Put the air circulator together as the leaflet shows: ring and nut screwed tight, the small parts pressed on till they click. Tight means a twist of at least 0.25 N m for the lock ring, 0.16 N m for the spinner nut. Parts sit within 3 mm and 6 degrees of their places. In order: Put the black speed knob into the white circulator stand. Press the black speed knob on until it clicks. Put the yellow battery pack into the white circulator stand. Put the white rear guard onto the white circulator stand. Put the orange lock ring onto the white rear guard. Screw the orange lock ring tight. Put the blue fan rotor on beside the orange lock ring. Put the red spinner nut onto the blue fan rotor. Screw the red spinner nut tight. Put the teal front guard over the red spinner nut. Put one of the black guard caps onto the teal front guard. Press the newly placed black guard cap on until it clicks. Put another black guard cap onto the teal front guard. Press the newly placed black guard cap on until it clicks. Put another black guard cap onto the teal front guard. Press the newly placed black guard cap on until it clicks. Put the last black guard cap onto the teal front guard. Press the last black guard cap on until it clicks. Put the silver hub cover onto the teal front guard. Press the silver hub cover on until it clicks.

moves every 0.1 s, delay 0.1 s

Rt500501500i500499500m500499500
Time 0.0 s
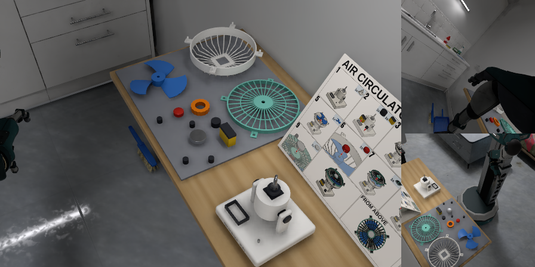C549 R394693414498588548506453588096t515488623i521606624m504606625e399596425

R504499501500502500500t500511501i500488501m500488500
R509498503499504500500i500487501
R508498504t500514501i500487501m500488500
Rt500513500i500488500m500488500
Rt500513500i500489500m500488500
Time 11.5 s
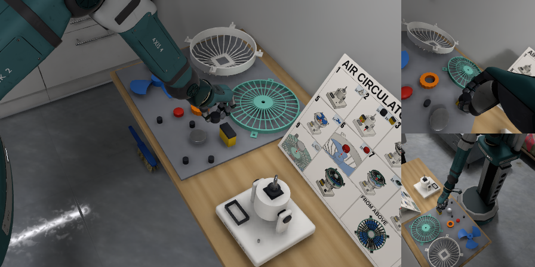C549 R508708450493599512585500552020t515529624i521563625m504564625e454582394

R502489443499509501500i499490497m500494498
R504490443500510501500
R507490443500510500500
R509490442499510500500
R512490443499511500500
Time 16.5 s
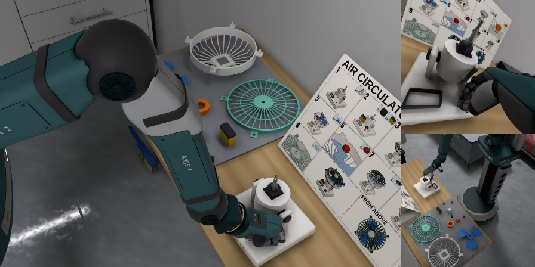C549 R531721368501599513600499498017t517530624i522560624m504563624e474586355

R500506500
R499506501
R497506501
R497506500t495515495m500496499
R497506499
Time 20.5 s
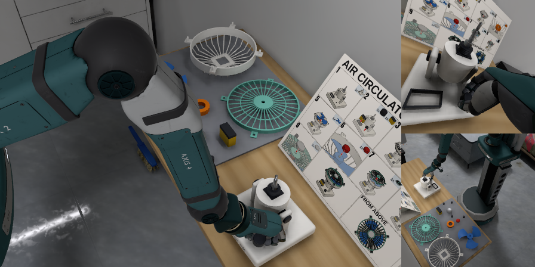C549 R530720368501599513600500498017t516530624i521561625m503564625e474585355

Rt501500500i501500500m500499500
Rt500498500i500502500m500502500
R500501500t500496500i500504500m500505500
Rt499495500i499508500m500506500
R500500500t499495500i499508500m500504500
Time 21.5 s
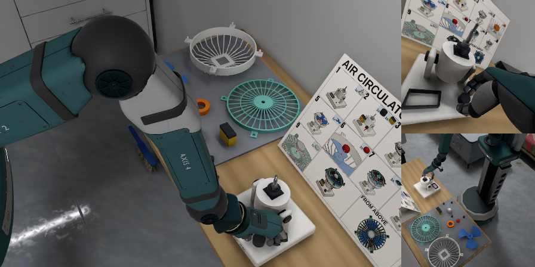C549 R530719368501599513600500497032t515523624i521570625m504570625e474584354

hold
Rt500505500i500495500m500495500
hold
Rt500505500m500495500
Rt500504500i500495500m500495500
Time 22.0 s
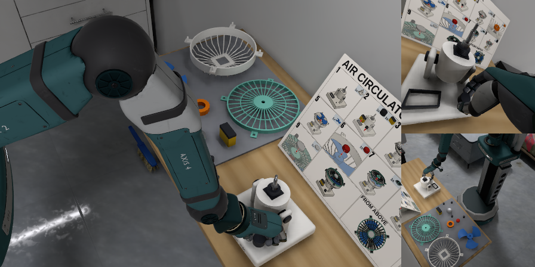C549 R530719368501599513600500497024t516527624i521566625m504566625e474584354

Rt500499500i499500500m500498500
Rt501512497i499492498m500496499
Rt502525491i499485495m500493497
Rt503535485i499479491m500490495
Rt502530488i499481493
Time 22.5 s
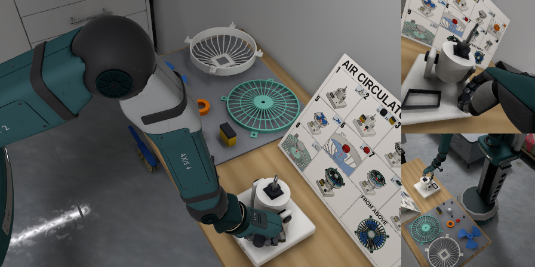C549 R530719368501599513600500497020t516529624i521564625m504564625e474584354

Rt501523492i500484494m501491496
Rt501526491i500482494
Rt501523492i500485495m501492497
hold
R500501500
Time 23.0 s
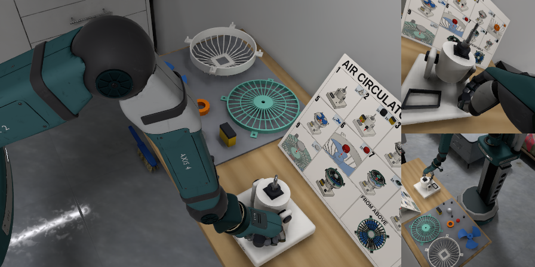C549 R530719368501599513600500497019t516529624i521563625m504564625e474584354

R500503500
R500505500
R500506500t501526491i499484495
R500506499t501529489i499482494m500491497
Rt502532487i499481493m500490497
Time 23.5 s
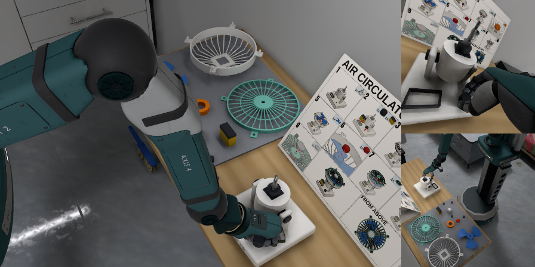C549 R530721368501599513600500497018t516530624i521563625m504563624e474585354

Rt502533486i499480492
hold
Ri498481492
R499502500
R500499500
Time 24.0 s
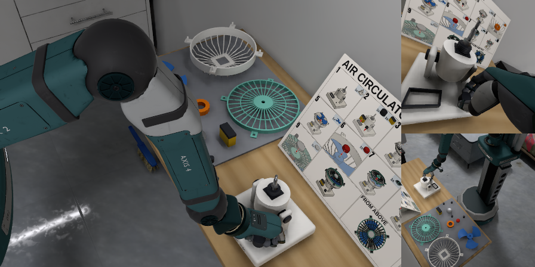C549 R530721368501599513600499497017t517530624i522562625m504563624e474585354

R500498500
hold
hold
R500499499t500518494i499490496m501495498
R500501499t501500500i500499500m500499500
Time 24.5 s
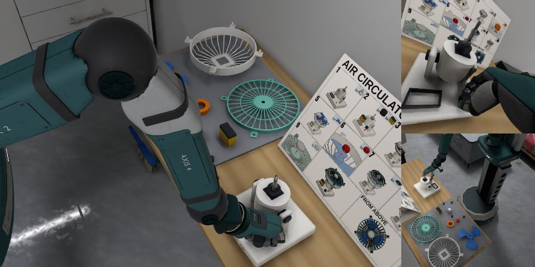C549 R530720368501599513600500497018t516530624i521562625m503563625e474585354

Rt500498500i500502500m500502500
R500501500t500496500i500504500m500504500
Rt499493500i500508500m500509500
Rt499493500i500509500
Rt499496500i500505500m500505500
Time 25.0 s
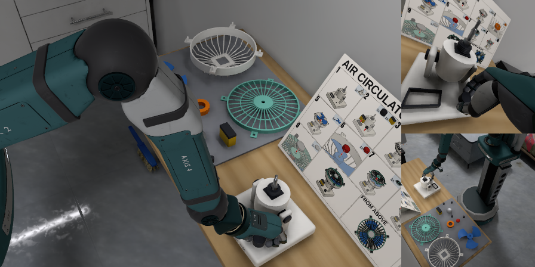C549 R530721368501599513600500497030t516524624i521569625m504569625e474585354

hold
hold
hold
R499492500t499499500i500501500m500501500
R499483499
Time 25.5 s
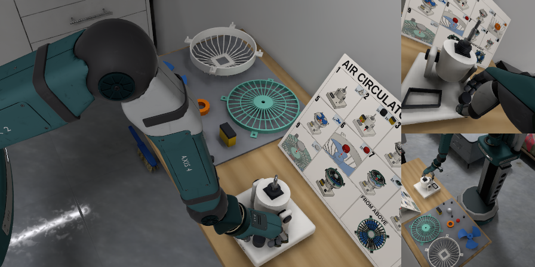C549 R530721368501599513600500497036t516521624i521572625m504572625e474585354

R497471498
R494462498
R491456505500499500500
R488456515500497500500
R484464527500494501500
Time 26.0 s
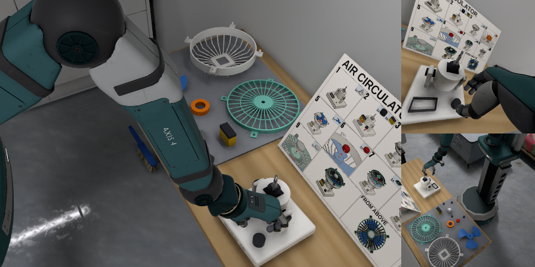C549 R527702369501599513600499498038t515520624i521573625m504573625e466571354

R480474537500491501500
R480486545500490500500
R481495549501489500500
R482506550501489501500
R484514550501490501500
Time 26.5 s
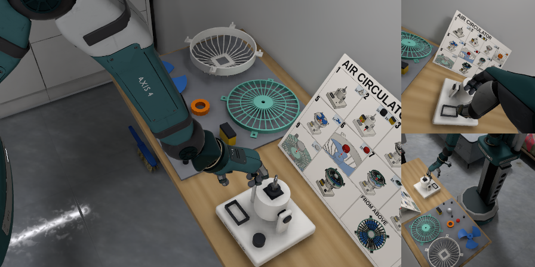C549 R517693390499599513599499515038t515520624i521573625m504573625e456561362

R487518550501490501500
R490518550501490500500
R492519551501490500500
R495519551501491500500
R497518551501492500500
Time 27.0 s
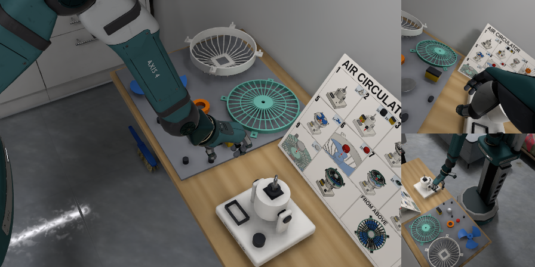C549 R512702415495599513595500533038t515520624i521573625m504573625e457569376

R499517551501492500500
R502517549501493500500
R504517547501494500500
R504513537501495500500
R504509525
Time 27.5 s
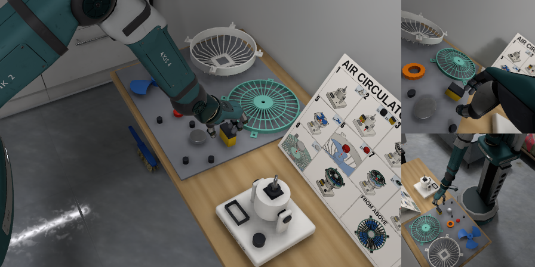C549 R513712441493599513589501545038t515520624i521573625m504573625e458583390

R502504512
R500501504
R500499501
hold
hold
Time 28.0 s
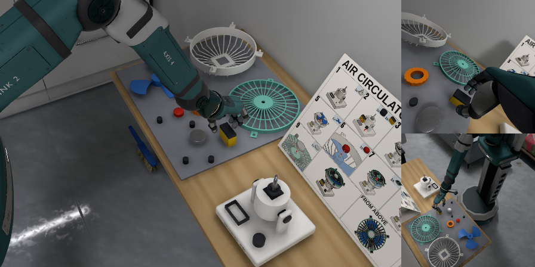C549 R514713446493599513589500546038t515520624i521573625m504573625e458587393

hold
hold
hold
R504504503
R508508505
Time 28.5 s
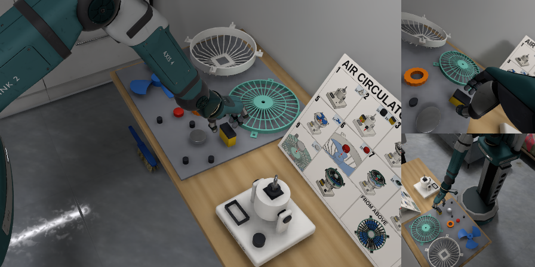C549 R514713446493599514589500546038t515520624i521573625m504573625e458587393

R508512505
R504513502
R501512500
R500510500
R500506500
